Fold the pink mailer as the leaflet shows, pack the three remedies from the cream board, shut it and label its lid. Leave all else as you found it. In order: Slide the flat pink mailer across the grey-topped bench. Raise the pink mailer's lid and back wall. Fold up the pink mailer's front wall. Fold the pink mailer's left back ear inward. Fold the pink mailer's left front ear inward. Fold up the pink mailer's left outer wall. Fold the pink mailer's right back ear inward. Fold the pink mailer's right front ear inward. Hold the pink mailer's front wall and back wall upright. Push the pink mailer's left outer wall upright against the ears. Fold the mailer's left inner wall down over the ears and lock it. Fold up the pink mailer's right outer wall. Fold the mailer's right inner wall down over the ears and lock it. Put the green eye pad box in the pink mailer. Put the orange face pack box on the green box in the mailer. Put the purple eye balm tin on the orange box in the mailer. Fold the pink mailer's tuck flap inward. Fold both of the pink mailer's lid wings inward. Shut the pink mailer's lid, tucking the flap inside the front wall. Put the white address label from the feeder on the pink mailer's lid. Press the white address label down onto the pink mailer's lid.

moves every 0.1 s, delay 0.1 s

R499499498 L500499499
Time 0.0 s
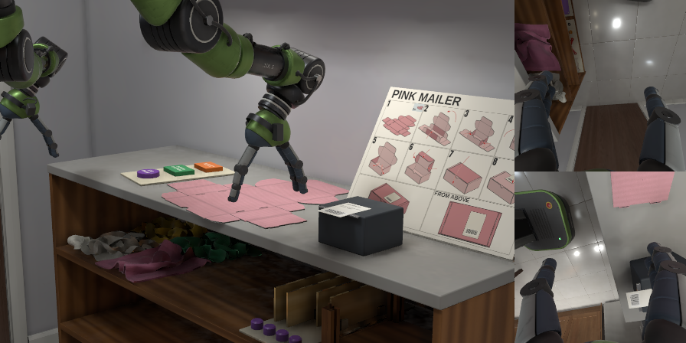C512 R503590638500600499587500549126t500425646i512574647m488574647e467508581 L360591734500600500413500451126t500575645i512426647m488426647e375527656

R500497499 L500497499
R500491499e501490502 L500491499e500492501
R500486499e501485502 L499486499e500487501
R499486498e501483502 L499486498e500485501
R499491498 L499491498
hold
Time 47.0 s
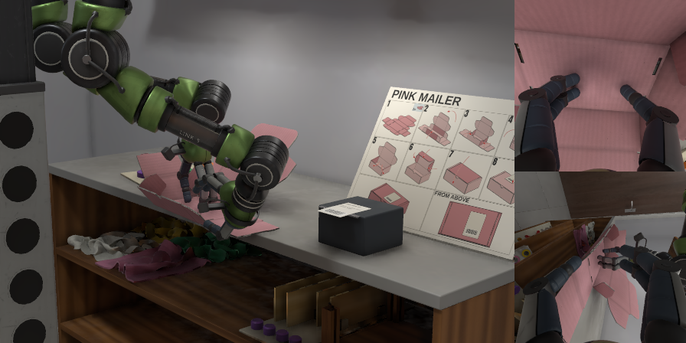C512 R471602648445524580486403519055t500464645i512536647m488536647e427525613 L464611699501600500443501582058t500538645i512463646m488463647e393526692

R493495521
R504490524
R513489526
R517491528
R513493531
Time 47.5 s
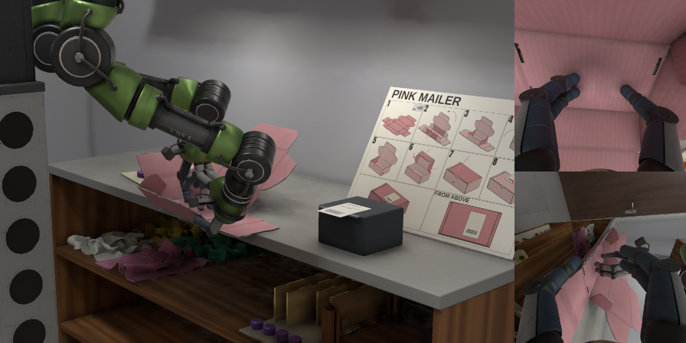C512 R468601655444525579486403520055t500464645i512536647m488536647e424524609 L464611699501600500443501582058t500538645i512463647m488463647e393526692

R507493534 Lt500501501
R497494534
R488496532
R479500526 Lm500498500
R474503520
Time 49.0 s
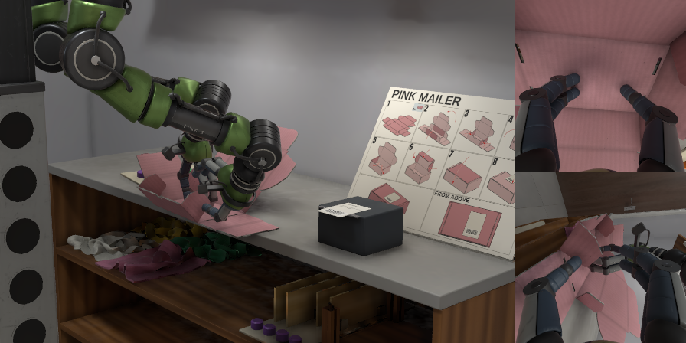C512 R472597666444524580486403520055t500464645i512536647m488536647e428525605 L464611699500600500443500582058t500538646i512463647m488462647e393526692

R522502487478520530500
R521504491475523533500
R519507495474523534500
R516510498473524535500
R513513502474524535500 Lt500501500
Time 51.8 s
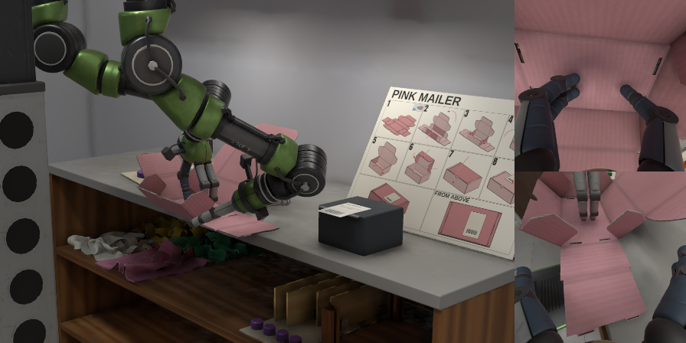C512 R488608663471548583590485540126t500397627i512602629m488602629e452527611 L464611699501600500443500582058t500538645i512463646m488462647e393526692

R492511513499497500500 L498508500503500502500
R488515522498493500500 L498508500503500503500
R485516528498491501500 Li500497501
R482515533498490501500
R481512533498490501500 Li500496502
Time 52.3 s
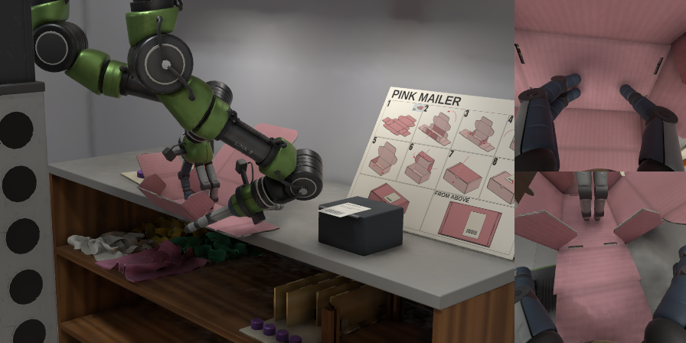C512 R485612669465549580587486547126t500397627i512602628m488602628e455527613 L465611699500600501443499582056t500538646i512465646m488464646e395526692

R482507528 L496508502i500495502
R486503521499495500500 Lt500501500m500502501
R490498512499498500500 Li500494502
R494494506499499501500
R495491501499500502500 Lm500501502
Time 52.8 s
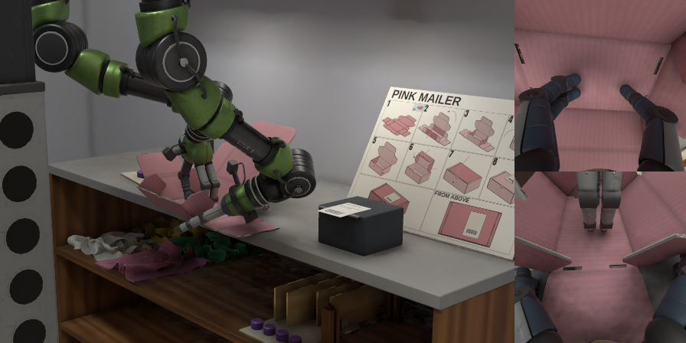C512 R479615679459551576583487554126t500397627i512603628m488603628e460527616 L465611699500600501443499582056t500538646i512465646m488464646e394526692

R496489500498500502500
R496489500i500499501 Li500493503
R496491500499500502500
R497494500
Li500492502
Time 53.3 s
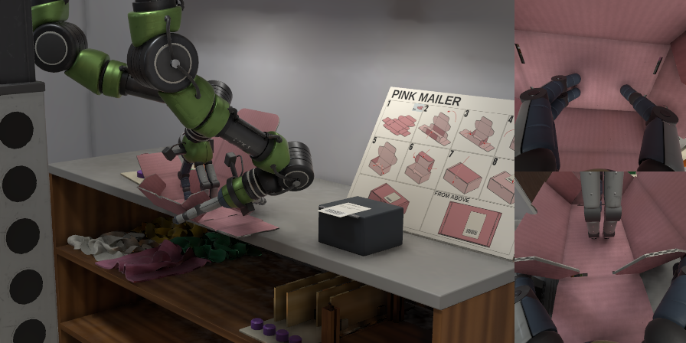C512 R477611678457551575584491554126t500397627i512603628m488603628e456527615 L465611699500600501443499582057t500538646i512464647m488464647e394526692

R500499501500499500500i500498501 Lm500501501
hold
hold
Li500491502m500500501
Rt500501501i500501500m500498501
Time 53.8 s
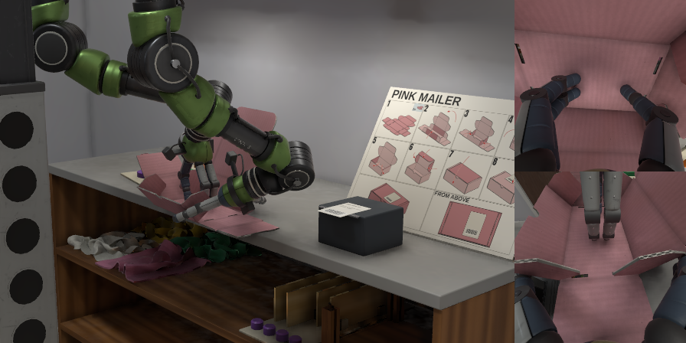C512 R477610678457550575584491554126t500397627i512600630m488602628e456527615 L465611699500600501443499582057t500538646i512464647m488464647e394526692

Rt500507506i500494505m500492506
Rt500517513i500485511m500482513 Li500491501
Rt500524516i500481513m500478515
Rt500522514i500476515m500478513 Li500490501
Rt500516509i500481511
Rt500511506i500483509
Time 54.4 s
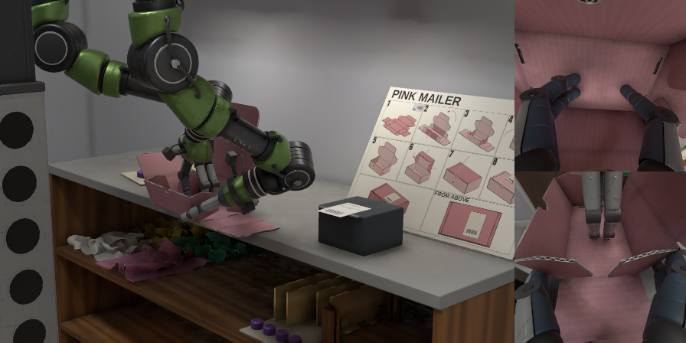C512 R477610678457550575583491554126t500417642i512586640m488579644e456527614 L465611699500600501443499582057t500538646i512464646m488463647e394526692

Rt500509504i500486506
Rt500509504i500487506 Li500489502m500500501
Rt500509503i500488505
Rt500508503i500490504
hold
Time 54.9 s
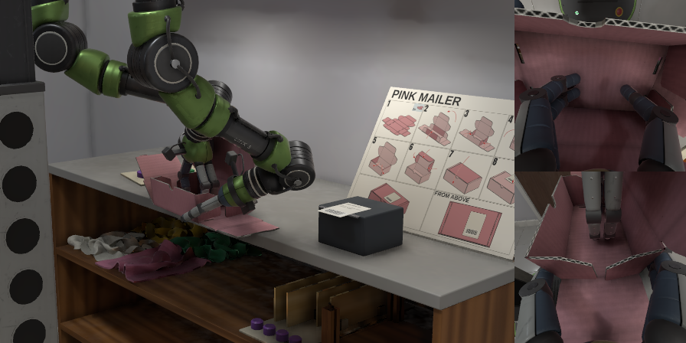C512 R477610678456550575583491555126t500425645i512573647m488574647e456527614 L465611699500600501443499582058t500538646i512464646m488463647e394526692

hold
Li500488501m500500501
Ri500495502
R500498501498500501500
R502495499497500503500i500496502 Lm500500501
R503492497495500506500t500504502
R504490495495500507500i500496502 L497508500
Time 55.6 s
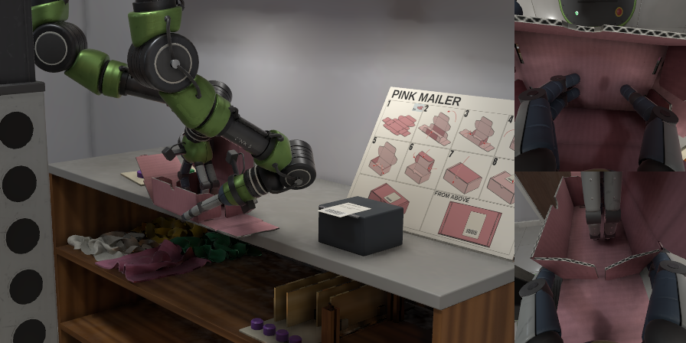C512 R477610677455551574583494555126t500426646i512572647m488574647e457527615 L465611699500600501443499582058t500538646i512463646m488463646e394526692

R504491495i500497501 L498497499
R503495497498500503500 L499482497
Rt500502501i500499500 L495462498497500498500m500501501
Rt500501501i500501500 L489443501491500491500i500501500m500501500
Ri500501500 L475440508482500484500i500508500
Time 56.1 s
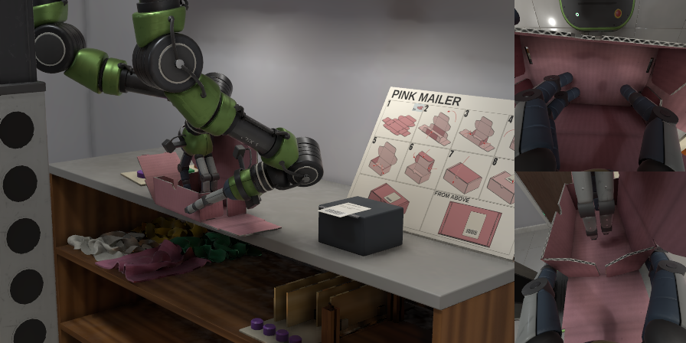C512 R479607676452551571584501555126t500427647i512571648m488574647e458527615 L465604699500600500443500582063t500538646i512453647m488463647e393526692

Rt500500501i500501500 L463446514475500479500i500510499m500500499
Rt500500499i500499500 L452460517469500477500
Ri500499500 L445474517467500476500
Rt500500499 L443489514467500477500
R500501500 L445500512469500478500
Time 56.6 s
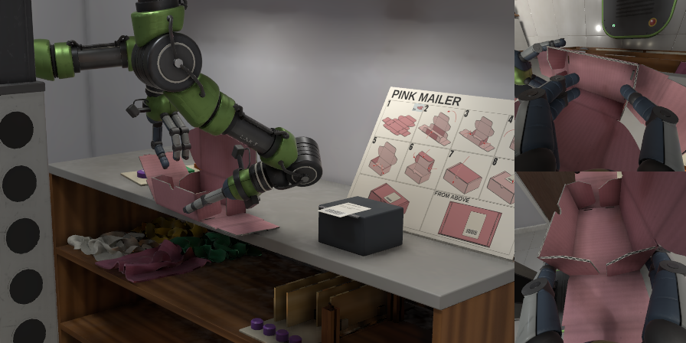C512 R478607676452551571584501555126t500426646i512574647m488574647e458527615 L449587704527589463449545573059t500538646i512463647m488463647e363526691

Ri500499500 L451509511470500479500
R500502499 L460516512470500479500
L469522515469499478500
L477527519468498477500
R499501500 L484530521470496476500
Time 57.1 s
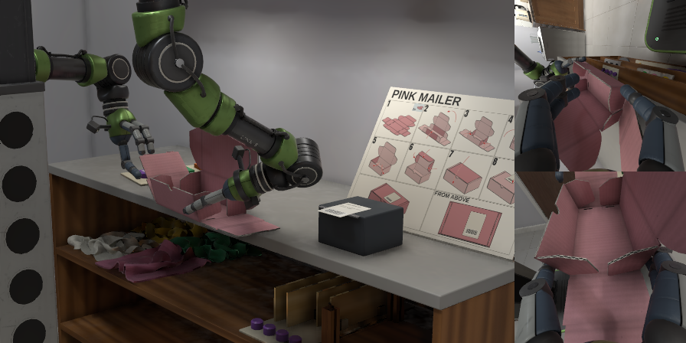C512 R479608676452551572584501555126t500425645i512574646m488574647e458527615 L432591708548554431468584543059t500538646i512463647m488463646e359523673

L490530520475493479500
L494526515482492484500
L497517508490494491500
R499500499
Ri500498501
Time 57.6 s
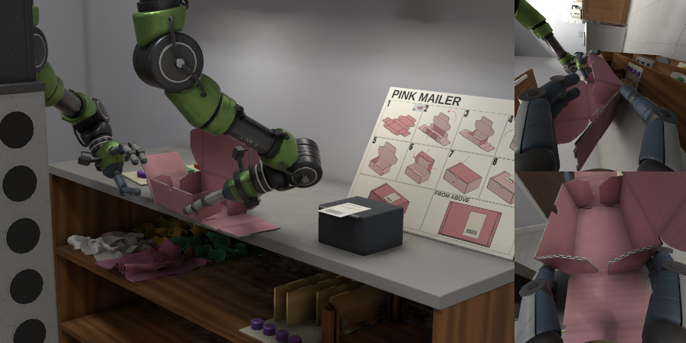C512 R478608676453551571584501555126t500425645i512575646m488574647e458527615 L430601714563518424489598514059t500538646i512463647m488463646e374527684

L499500499
hold
L499500500500500500500
Ri500497501
hold
